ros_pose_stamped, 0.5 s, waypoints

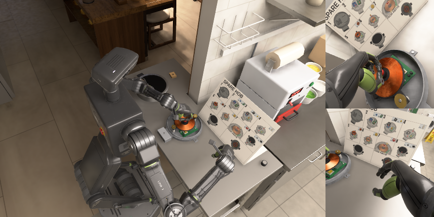R 413 -337 118, -4 47 -88, 99 11 1, 36, tips 15 21 125, 23 72 125, 7 73 125, -10 40 66, -22 39 59. L 419 -42 61, 6 -1 -100, -96 26 -6, 0, tips 17 -40 104, 22 -50 106, 7 -44 68, -10 -41 60, -22 -41 54. Base. Camera -174 -710 1205, 35 54 -76, 85 -52 2
right_pose: {position: {x: 0.4130, y: -0.3365, z: 0.1178}, orientation: {x: -0.645, y: -0.725, z: -0.165, w: 0.177}}
right_gripper: {position: 0.0362}
right_thumb: {thumb_x: 0.0147, thumb_y: 0.0213, thumb_z: 0.1247}
right_index: {index_x: 0.0235, index_y: 0.0724, index_z: 0.1254}
right_middle: {middle_x: 0.0067, middle_y: 0.0726, middle_z: 0.1248}
right_ring: {ring_x: -0.0097, ring_y: 0.0400, ring_z: 0.0661}
right_little: {little_x: -0.0217, little_y: 0.0394, little_z: 0.0594}
left_pose: {position: {x: 0.4187, y: -0.0419, z: 0.0609}, orientation: {x: -0.606, y: 0.795, z: -0.022, w: 0.018}}
left_gripper: {position: 0.0000}
left_thumb: {thumb_x: 0.0172, thumb_y: -0.0403, thumb_z: 0.1044}
left_index: {index_x: 0.0216, index_y: -0.0495, index_z: 0.1055}
left_middle: {middle_x: 0.0065, middle_y: -0.0440, middle_z: 0.0676}
left_ring: {ring_x: -0.0099, ring_y: -0.0412, ring_z: 0.0599}
left_little: {little_x: -0.0218, little_y: -0.0409, little_z: 0.0543}
base: {forward: 0.0000, left: 0.0000, turn_left: 0.000}

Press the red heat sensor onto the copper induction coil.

right_pose: {position: {x: 0.4124, y: -0.3366, z: 0.1182}, orientation: {x: -0.645, y: -0.725, z: -0.164, w: 0.177}}
right_middle: {middle_x: 0.0067, middle_y: 0.0726, middle_z: 0.1249}
right_ring: {ring_x: -0.0097, ring_y: 0.0401, ring_z: 0.0659}
right_little: {little_x: -0.0208, little_y: 0.0395, little_z: 0.0590}
left_pose: {position: {x: 0.4179, y: -0.0432, z: 0.0599}, orientation: {x: -0.605, y: 0.796, z: -0.023, w: 0.021}}
left_gripper: {position: 0.0005}
left_thumb: {thumb_x: 0.0193, thumb_y: -0.0487, thumb_z: 0.1012}
left_index: {index_x: 0.0215, index_y: -0.0426, index_z: 0.1024}
left_middle: {middle_x: 0.0066, middle_y: -0.0450, middle_z: 0.0627}
left_ring: {ring_x: -0.0099, ring_y: -0.0424, ring_z: 0.0569}
left_little: {little_x: -0.0215, little_y: -0.0416, little_z: 0.0510}
base: {forward: 0.0002, left: 0.0001, turn_left: 0.000}
